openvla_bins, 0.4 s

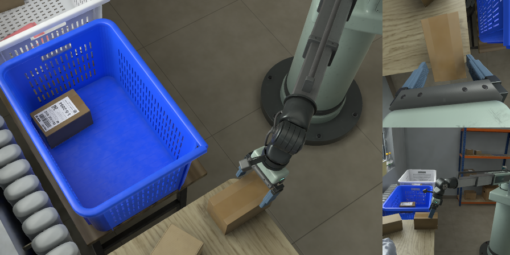R 166 159 1454, -30 62 73, -56 -73 39, 94. Camera 2202, 3 -49 -87

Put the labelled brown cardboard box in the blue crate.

122 132 131 128 128 128 255
